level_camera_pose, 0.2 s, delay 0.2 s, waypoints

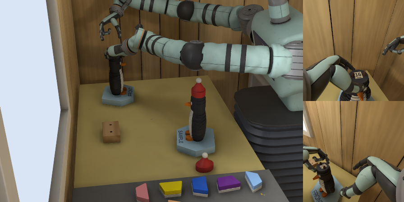R -187 583 1760, 21 77 -60, -95 0 -33, 41, tips 13 2 105, 13 76 106, 6 36 62. L -162 619 1618, -13 67 73, 99 0 17, 26, tips 12 -12 104, 12 -65 105, 5 -37 56. Base. Camera 805, -1 45 89, 100 2 0
R453646690521577440405500467041t500500500i500500500m500500500 L459655655487567573599500517026t500500500i500500500m500500500 B500500500

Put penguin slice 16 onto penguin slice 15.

R453646690521577440405500468041m500500499 L459652652487567573598500518031t500504500i500496500m500500499
